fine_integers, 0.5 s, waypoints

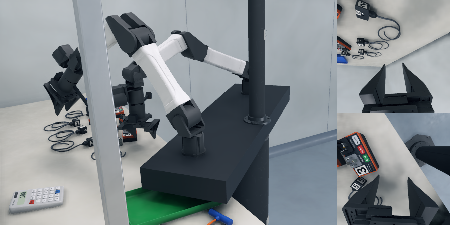R 358 66 35, 1 -1 -100, -99 -10 -1, 75. L 614 198 155, 72 -9 -69, 11 99 -1, 45. Camera -363 1256 588, 43 -84 -32, -90 -43 -7
35827,6649,3509,23293,-21026,250,7500,61433,19846,15501,1249,23298,-709,4500

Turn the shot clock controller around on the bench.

35792,6632,4402,23658,-20747,-278,7500,61419,19829,15499,1250,23296,-710,4500
